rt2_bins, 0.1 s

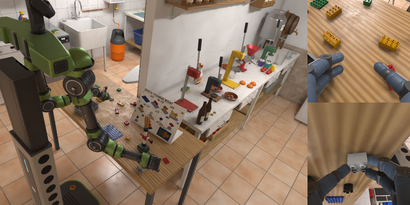R 348 -451 26, -9 49 -87, -98 -18 0, 25, tips 0 -23 145, 12 21 147, -12 18 146. L 595 194 116, 55 41 -73, 53 -84 -7, 51, tips 0 34 145, 12 -33 147, -12 -33 147. Base. Camera -440 -1040 1259, 66 48 -58, 64 -75 12

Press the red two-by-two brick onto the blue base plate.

0 128 128 128 128 128 128 206 128 126 128 128 130 128 128 130 128 128 128 128 128 128 128 153 128 128 128 128 128 128 128 128 128 128 128 128
